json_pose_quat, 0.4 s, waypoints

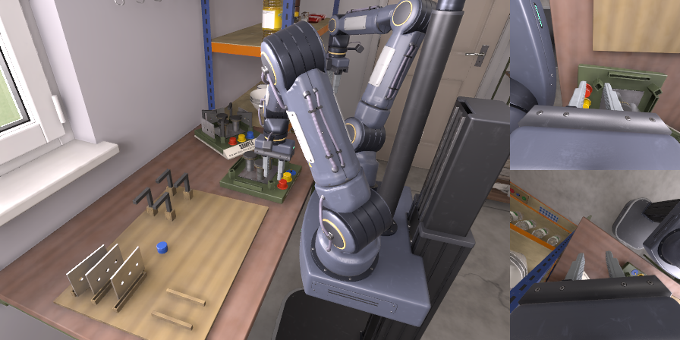R 191 -484 1114, 0 0 -100, -58 82 0, 40. L 299 -64 955, 0 -1 -100, 100 -7 0, 33. Base. Camera 112 713 1482, 26 -80 -54, -95 -31 2
{"right": {"position": [0.191, -0.484, 1.114], "rotation": [0.000, -0.303, 0.953, 0.002], "gripper": 0.040}, "left": {"position": [0.299, -0.064, 0.955], "rotation": [0.004, 0.733, 0.681, -0.003], "gripper": 0.033}, "base": [0.000, 0.000, 0.000]}

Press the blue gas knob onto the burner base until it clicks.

{"right": {"position": [0.191, -0.484, 1.113]}, "left": {"position": [0.381, 0.060, 0.949], "rotation": [0.000, 0.672, 0.741, -0.001], "gripper": 0.041}}
